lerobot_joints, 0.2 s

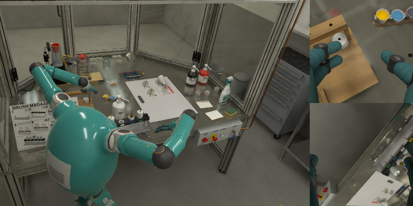R joints 74 132 -58 121 143 -83 -90, 243 -380 344, 5 41 -91, -20 90 39, 126, tips 0 -75 146, 12 74 147, -12 74 147. L joints 83 100 -92 128 -134 62 1, 451 440 174, 57 30 -76, 43 -90 -4, 58, tips 0 38 145, 12 -37 147, -12 -36 146. Torso joints 487. Base. Camera -732 -820 1334, 71 40 -58, 56 -82 11
{"right_j1.pos": 73.6, "right_j2.pos": 131.9, "right_j3.pos": -58.1, "right_j4.pos": 121.1, "right_j5.pos": 143.5, "right_j6.pos": -83.1, "right_j7.pos": -89.9, "right_grip.pos": 100, "right_thumb_x.pos": 0.0, "right_thumb_y.pos": -74.9, "right_thumb_z.pos": 145.6, "right_index_x.pos": 11.5, "right_index_y.pos": 73.7, "right_index_z.pos": 146.7, "right_middle_x.pos": -11.5, "right_middle_y.pos": 73.7, "right_middle_z.pos": 146.7, "left_j1.pos": 83.2, "left_j2.pos": 99.7, "left_j3.pos": -92.3, "left_j4.pos": 128.3, "left_j5.pos": -133.9, "left_j6.pos": 61.5, "left_j7.pos": 0.5, "left_grip.pos": 46, "left_thumb_x.pos": 0.0, "left_thumb_y.pos": 38.1, "left_thumb_z.pos": 145.2, "left_index_x.pos": 11.5, "left_index_y.pos": -36.7, "left_index_z.pos": 146.7, "left_middle_x.pos": -11.5, "left_middle_y.pos": -36.5, "left_middle_z.pos": 146.3, "t1.pos": 487.0, "forward.pos": 0.0, "left.pos": 0.0, "turn_left.pos": 0.0}

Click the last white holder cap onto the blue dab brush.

{"right_j1.pos": 73.6, "right_j2.pos": 131.8, "right_j3.pos": -58.1, "right_j4.pos": 121.1, "right_j5.pos": 143.4, "right_j6.pos": -83.2, "right_j7.pos": -89.8, "right_grip.pos": 100, "right_thumb_x.pos": 0.0, "right_thumb_y.pos": -74.9, "right_thumb_z.pos": 145.6, "right_index_x.pos": 11.5, "right_index_y.pos": 73.6, "right_index_z.pos": 146.8, "right_middle_x.pos": -11.5, "right_middle_y.pos": 73.6, "right_middle_z.pos": 146.8, "left_j1.pos": 78.4, "left_j2.pos": 102.5, "left_j3.pos": -93.6, "left_j4.pos": 126.2, "left_j5.pos": -138.1, "left_j6.pos": 56.0, "left_j7.pos": 4.0, "left_grip.pos": 46, "left_thumb_x.pos": 0.0, "left_thumb_y.pos": 38.4, "left_thumb_z.pos": 145.2, "left_index_x.pos": 11.5, "left_index_y.pos": -37.5, "left_index_z.pos": 146.7, "left_middle_x.pos": -11.5, "left_middle_y.pos": -36.8, "left_middle_z.pos": 146.3, "t1.pos": 487.0, "forward.pos": 0.0, "left.pos": 0.1, "turn_left.pos": 0.0}
